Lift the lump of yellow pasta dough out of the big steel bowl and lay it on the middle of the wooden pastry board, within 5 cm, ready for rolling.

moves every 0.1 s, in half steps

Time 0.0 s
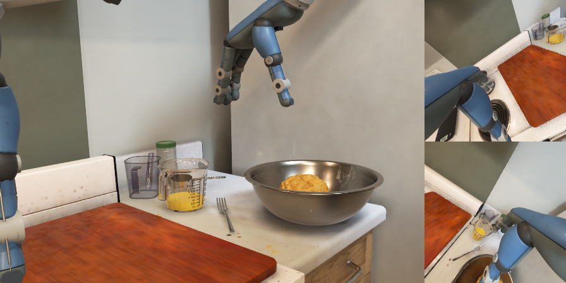C509 R521515478500600500428500570154t526483696i537667699m507668700r478668694e644393459 L438539344500600500572500430153t526517696i537333698m507332700r478331694e509386271

R504498499t500501500i500499500m500499500r500499500 L504496499
R509504499503500501500t500509502i500491501m500491500r500491500
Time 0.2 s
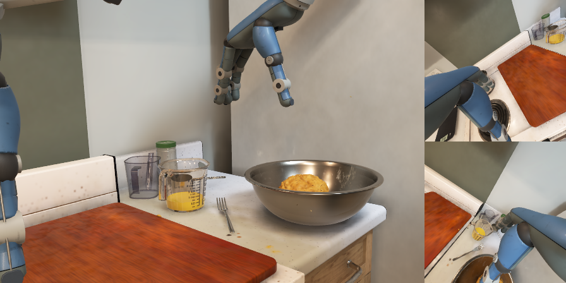C509 R521515478500600500428500570154t526484697i537665699m507667700r478668694e644393459 L439539344500600500572500430153t526517696i537333698m507332700r478331694e509386271

R518514498506500501500t500511502i500488501m500488500r500488500
R533532495512502499500i500493501m500488500r500488500
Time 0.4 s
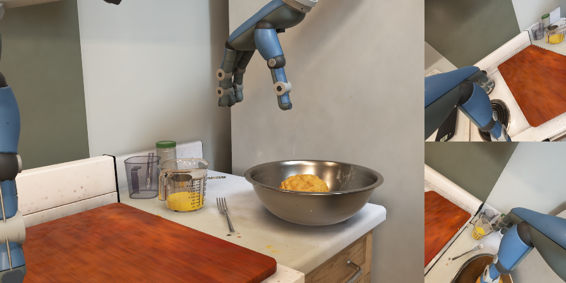C509 R522516478500600502428498570139t527492698i537656700m507658700r478658694e643392458 L439539344500600500572500430153t526517696i537333698m507332700r478331694e509386271

R547550495519502499500t500505500i500495500m500495500r500495500
R559566491525504498500t500503500m500497500r500497500
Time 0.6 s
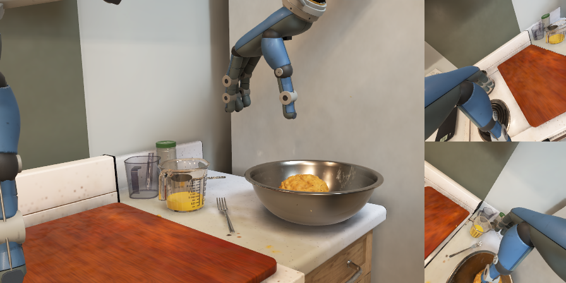C509 R527521478500600508429494570134t527495698i537654700m507655700r478655694e642391456 L439539344500600500572500430153t526517696i537333698m507332700r478331694e509386271

R569580491529504497500t500501500i500499500r500499500
R574590491531504496500t500509501i500495501m500495500e442532482
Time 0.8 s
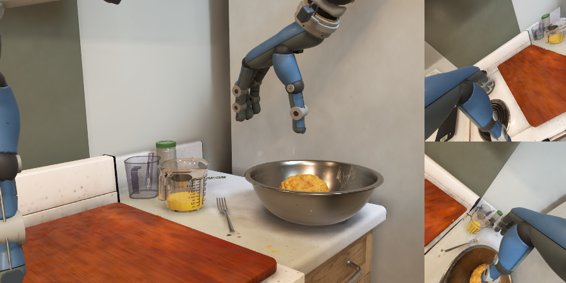C509 R532529477500598518430488570132t527496698i537654700m507653700r478654694e639390453 L439539344500600500572500430153t526517696i537333698m507332700r478331694e509386271

R575596493530504494500t500503500i500498500m500499500e436546488
R573598494530504494500t500509501i500494500m500498500e427560489
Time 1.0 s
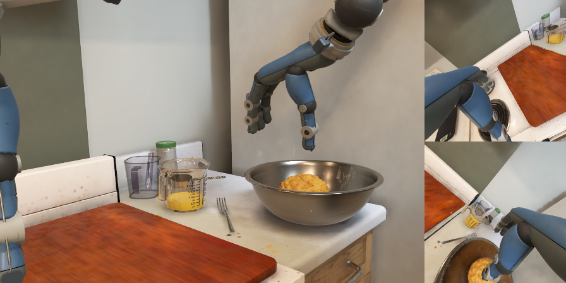C509 R539537477501596527431481570124t527501699i537650700m507652700r478654694e635393452 L439539344500600500572500430153t526517696i537333698m507332700r478331694e509386271

R573598496530504494500t500496499i500503499m500502500e419570485
R565594499530504494500
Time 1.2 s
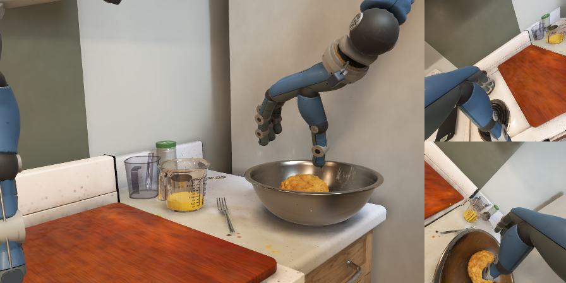C509 R545546477502593537431475568125t527501699i537651700m507652700r478654694e628398451 L439539344500600500572500430153t526517696i537333698m507332700r478331694e509386271

R556588503527504494500
R542572508520504494500
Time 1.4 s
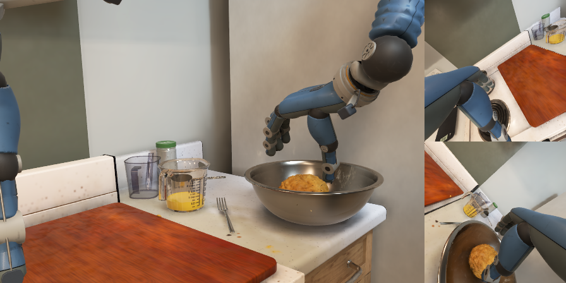C509 R550554478504590544432470567130t526498698i537653699m507653700r478654694e621405450 L439539344500600500572500430153t526517696i537333698m507332700r478331694e509386271

R530554511511502495500t500499500
R517532510
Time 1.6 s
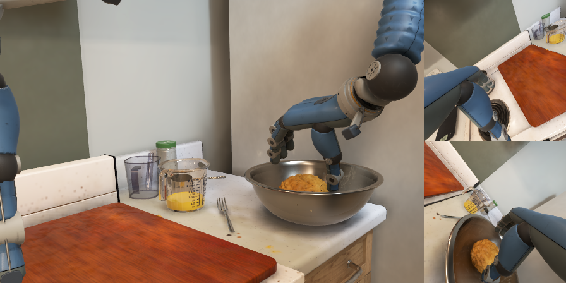C509 R552558479505588547432468566130t526497698i537653699m507653700r478654694e617410449 L438539344500600500572500430153t526517696i537333698m507332700r478331694e509386271

hold
hold
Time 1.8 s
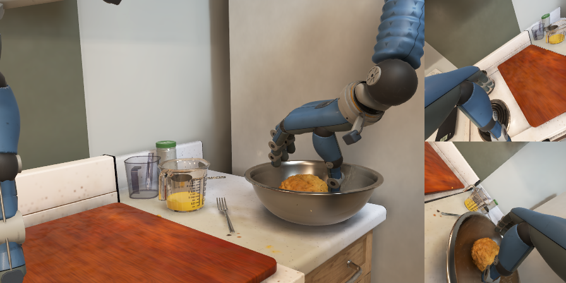C509 R552560480505588547432469566131t526497698i537653699m507653700r478654694e616412449 L439539344500600500572500430153t526517696i537333698m507332700r478331694e509386271

R503496501
hold
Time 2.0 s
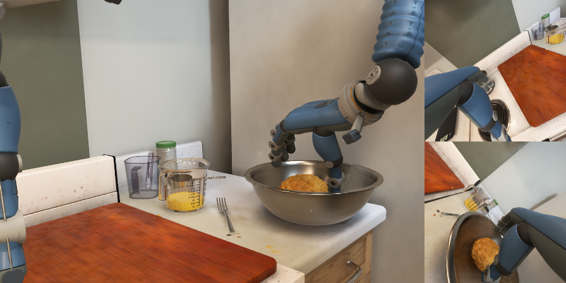C509 R552559480506588547432469566131t526497698i537653699m507653700r478654694e616412449 L439539344500600500572500430153t526517696i537333698m507332700r478331694e509386271

hold
hold
hold
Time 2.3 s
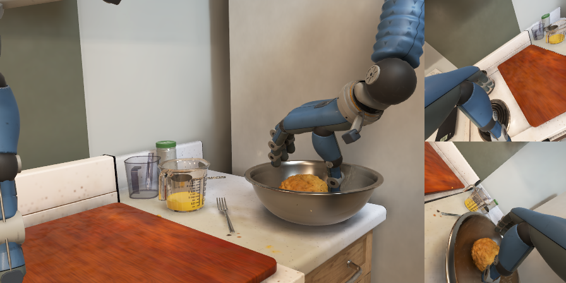C509 R552560480506588547432469566131t526497698i537653699m507653700r478654694e616412449 L439539344500600500572500430153t526517696i537333698m507332700r478331694e509386271

R507496500
hold
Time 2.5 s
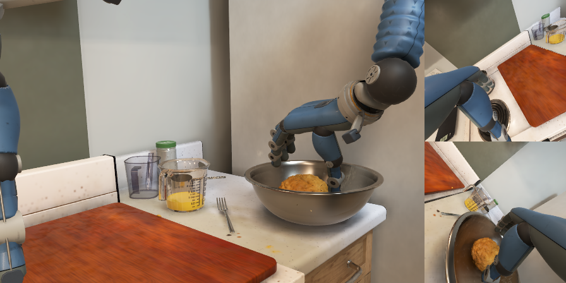C509 R552559480506588547432469566131t526497698i537653699m507653700r478654694e616412449 L439539344500600500572500430153t526517696i537333698m507332700r478331694e509386271

hold
R503496501
hold
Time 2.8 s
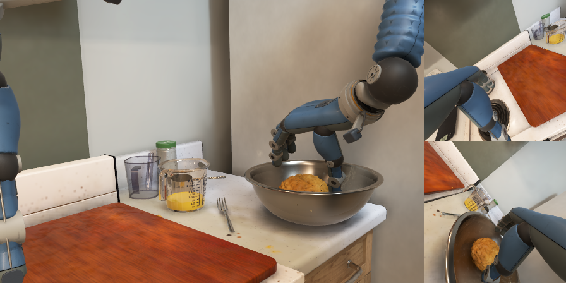C509 R553559480506588547432469566131t526497698i537653699m507653700r478654694e616412449 L439539344500600500572500430153t526517696i537333698m507332700r478331694e509386271

hold
R502508506
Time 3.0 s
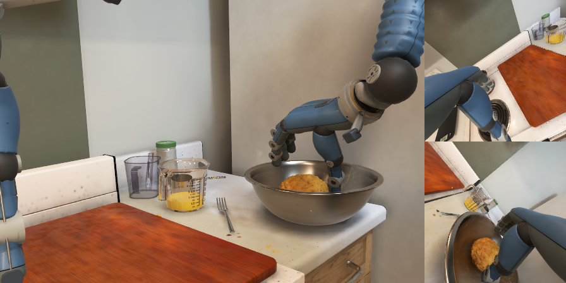C509 R552559480506588547432469566131t526497698i537653699m507653700r478654694e617412449 L439539344500600500572500430153t526517696i537333698m507332700r478331694e509386271

R502522513
R502542525498500501500
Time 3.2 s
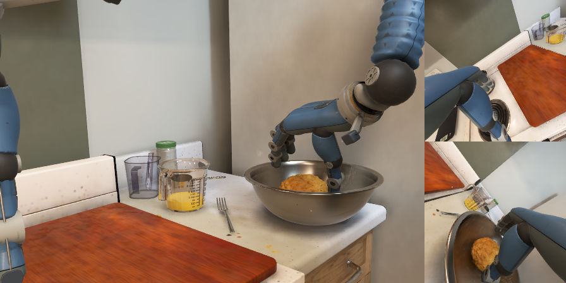C509 R552561481506588547432469566131t526497698i537653699m507653700r478654694e616413450 L439539344500600500572500430153t526517696i537333698m507332700r478331694e509386271

R503552529
R504554531e495558528
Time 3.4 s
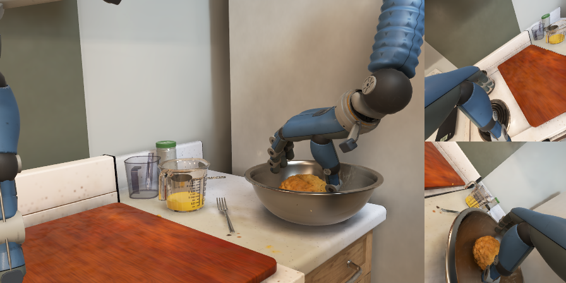C509 R552566483506588546432470566131t526497698i537653699m507653700r478654694e615417451 L439539344500600500572500430153t526517696i537333698m507332700r478331694e509386271

R505548525499500503500
R505538521
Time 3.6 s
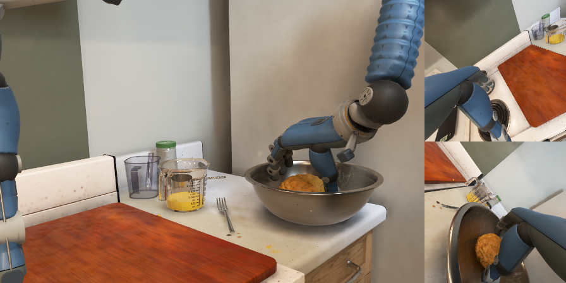C509 R552571486506589546432470567131t526497698i537653699m507653700r478654694e615422454 L439539344500600500572500430153t526517696i537333698m507332700r478331694e509386271

R506528515t500504500i500495500m500496500r500496500
R505518511497500499500t500512500i500487500m500488500r500488500
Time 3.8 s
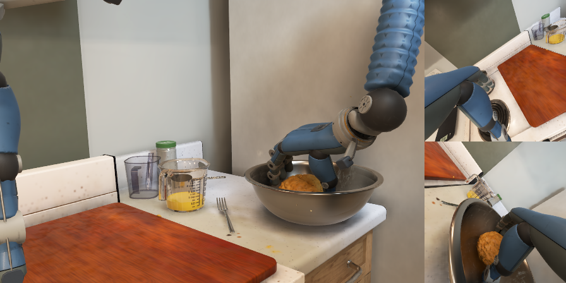C509 R552573487505589546432469567129t525497698i537651700m507652700r478653694e615424455 L439539344500600500572500430153t526517696i537333698m507332700r478331694e509386271

R506514505494498499500i500487500m500488500r500488500
R506514505492498498500t502512500i500487500m500488500r500488500
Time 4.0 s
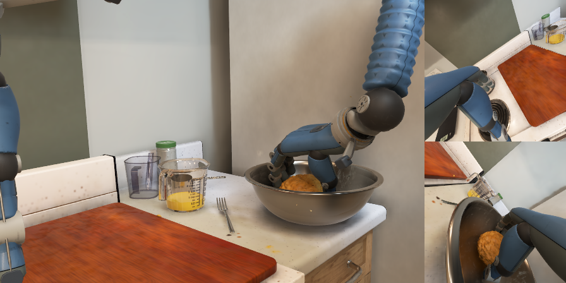C509 R552574488506589544431472567114t524504698i537642699m507644700r478644694e616424456 L439539344500600500572500430153t526517696i537333698m507332700r478331694e509386271

R507514503492498498500t502512500i500487500m500488500r500488500
R507516503492500498500t502512500i500495500m500488500r500488500
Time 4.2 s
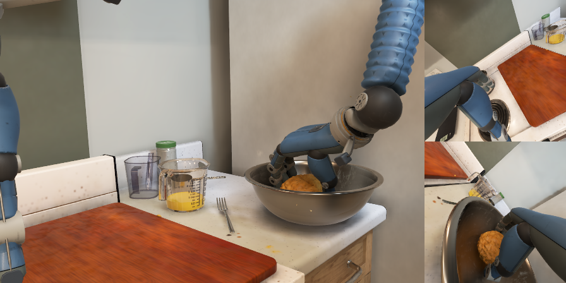C509 R552575488507591542431474567106t524507697i537638699m507640700r478637694e617424457 L439539344500600500572500430153t526517696i537333698m507332700r478331694e509386271

R507516500493500500500t503505501i500496501m500499500r500496500
R509518499493500500500t503515500i500491500m500497499r500498500
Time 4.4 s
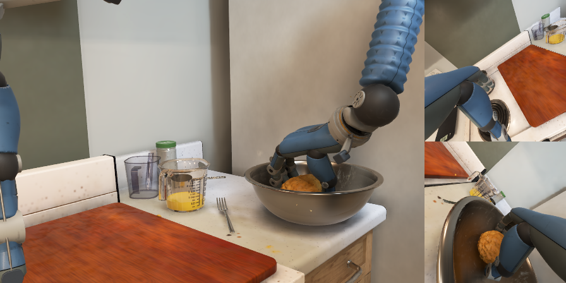C509 R552576488508591540431476568102t524509697i537637699m507637700r478632694e618423457 L439539344500600500572500430153t526517696i537333698m507332700r478331694e509386271

R509520499493498500500t504524500i500485500m500494499
R509522499492498498500t504526499i500484499m500491499
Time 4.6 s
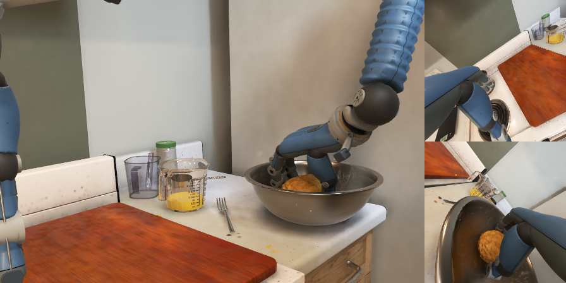C509 R552576488508592538430478568096t523514697i537634700m507638699r478633694e618423458 L439539344500600500572500430153t526517696i537333698m507332700r478331694e509386271

R507520500492500498500t504524499i500484499m501490500r500495500
R507520500493500500500t504522498i500484499m501489500r500493500
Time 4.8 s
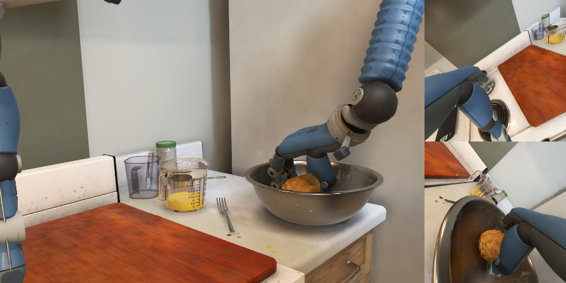C509 R552577488508593536430480568086t523521697i537630699m507635699r478633694e619423458 L439539344500600500572500430153t526517696i537333698m507332700r478331694e509386271

R509520499t504521498i500484499m500489500r500492500
R511520498496500501500t504521498i500485499m500489499r500492500
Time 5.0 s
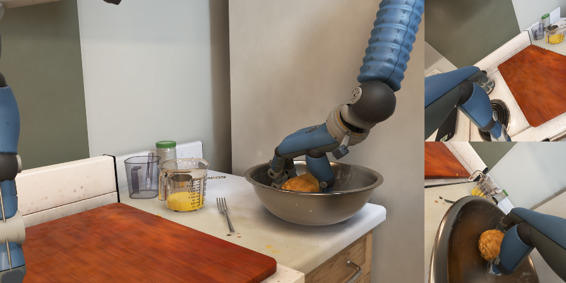C509 R552577488508593535430480568080t524524697i536626699m507632699r478630694e620423459 L439539344500600500572500430153t526517696i537333698m507332700r478331694e509386271

Rt504521498i500485499m500490499r501497500
Rt504521498i500485498m500490499r501496500
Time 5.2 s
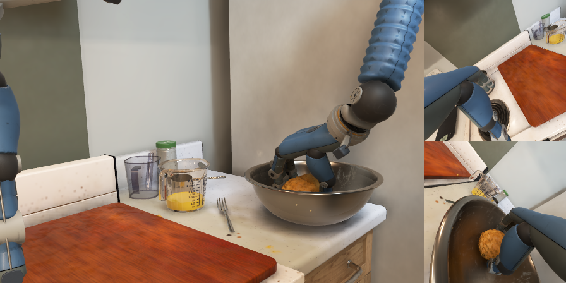C509 R552577488508593535429481568076t524526697i536624699m507629699r478628694e620423459 L439539344500600500572500430153t526517696i537333698m507332700r478331694e509386271

R509518499t504521498i500485498m500490499
Rm500490499
Rt504521498i500486499
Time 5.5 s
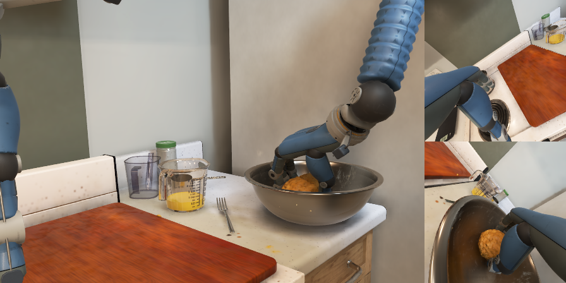C509 R552577488508593534429481568070t523528697i536621699m507626699r478627694e620423459 L439539344500600500572500430153t526517696i537333698m507332700r478331694e509386271

R509514499m501491499
R511504498t505521497i500486498m501491499r500496499
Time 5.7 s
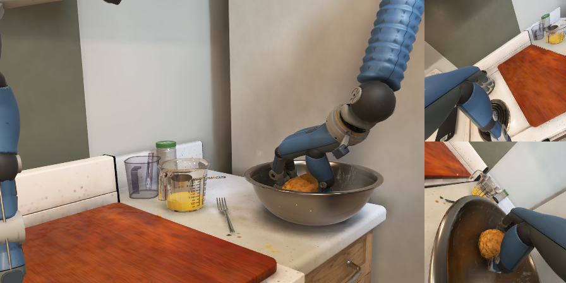C509 R552577488508594534429481568067t524530697i536620699m507625699r478627694e620423459 L439539344500600500572500430153t526517696i537333698m507332700r478331694e509386271

R509490496m500490499
R511470495t503520497i500486498m500490499
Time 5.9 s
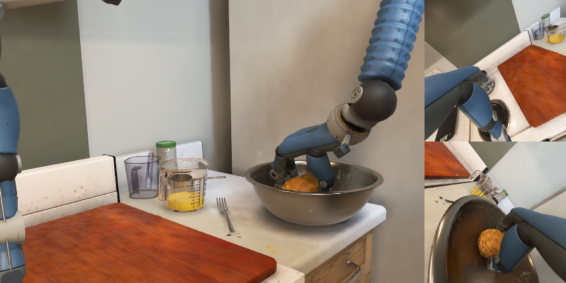C509 R553576488508594534429481568064t527532697i536619699m507624699r478625693e620422459 L438539344500600500572500430153t526517696i537333698m507332700r478331694e509386271

R507448493i500486498
R504420488t501520497i500486498m500491499r500497500e517440486
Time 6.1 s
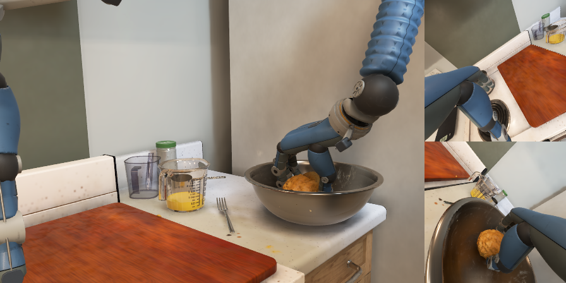C509 R553573487508594534429482568061t527532697i537616699m507622699r478624693e621419459 L438539344500600500572500430153t526517696i537333698m507332700r478331694e509386271

R495394486t501520497i500486498m500491499r500497500e524422479
R486376480t501521496m500491498e521416466
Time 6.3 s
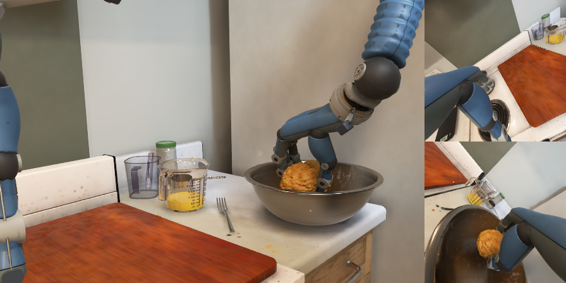C509 R553564486508594534430481568058t528534697i537615699m507620700r478622693e624413458 L439539344500600500572500430153t526517696i537333698m507332700r478331694e509386270

R479378476t500521496i500486498m500491498r500497500
R472390473t500521496m500491498
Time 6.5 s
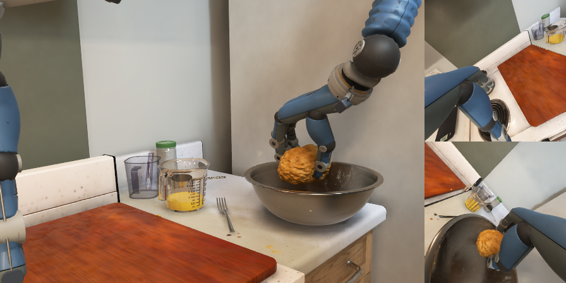C509 R551554483508594534430481569056t528535697i537613699m507619700r478621693e626404454 L439539344500600500572500430153t526517696i537333698m507332700r478331694e509386270

R470406474t500521496m500491498
R474428479t500521496i500487497m500491498r500497500
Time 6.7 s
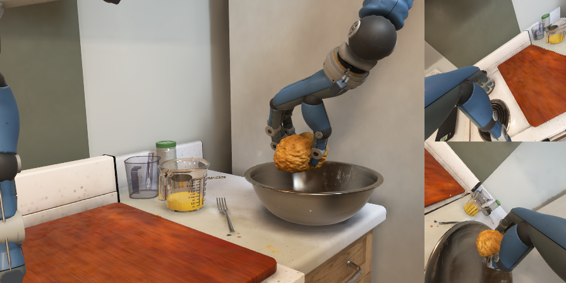C509 R548547481508594533430482569054t528535697i537612699m507618700r478621693e627398450 L438539344500600500572500430153t526517696i537333698m507332700r478331694e509386271

R481448486t500521496
R490470490i500487497m500491498
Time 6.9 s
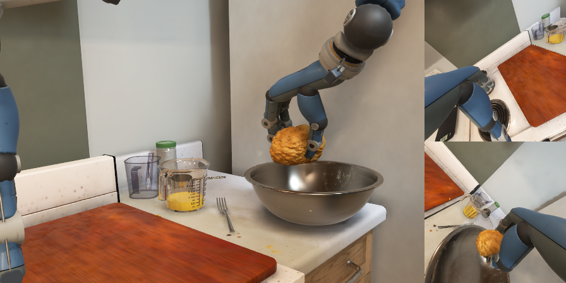C509 R546543480508594533430482569052t528537697i537612699m507617700r478619693e628395447 L438539344500600500572500430153t526517696i537333698m507332700r478331694e509386271

Rt500521496r500497500
Ri499487498
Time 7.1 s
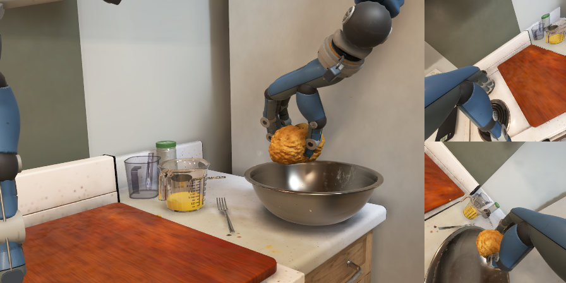C509 R545542479508594533430482569050t529538697i537611699m507615700r478618694e627394447 L439539344500600500572500430153t526517696i537333698m507332700r478331694e509386271

Rr500497500
Ri500487497m501492498r500497500
Ri500488497
R502490499m500492498r500497499
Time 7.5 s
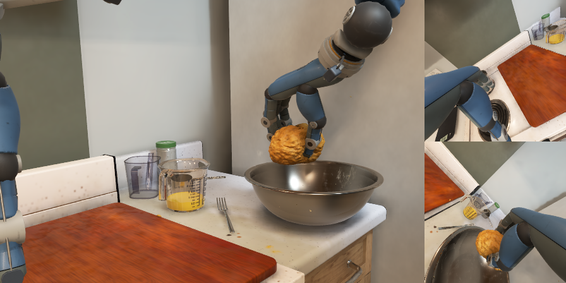C509 R545542479508594534430482569048t529538697i537609699m507614699r478617694e627394447 L439539344500600500572500430153t526517696i537333698m507332700r478331694e509386271

R492482491500498500500t500521495i500488497r500497499
R477472484499494498500m500492498
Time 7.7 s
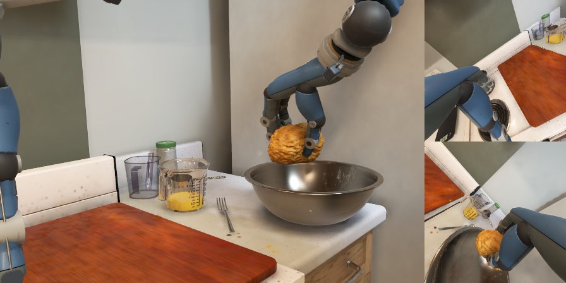C509 R544542479508594533429482568046t529539697i537608699m507613699r478616693e627394446 L439539344500600500572500430153t526517696i537333698m507332700r478331694e509386271

R454460468499488498500i500488497
R434454456498484501500e483500478
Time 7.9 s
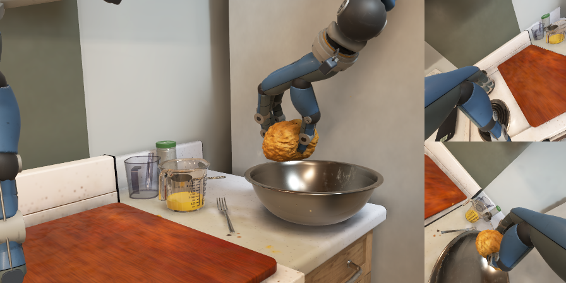C509 R540539476507594533426483565045t529540697i537608699m507612699r478615693e627393444 L439539344500600500572500430153t526517696i537333698m507332700r478331694e509386271

R412458442498482501500
R402468434497480502500t499520496i499488498r501498500
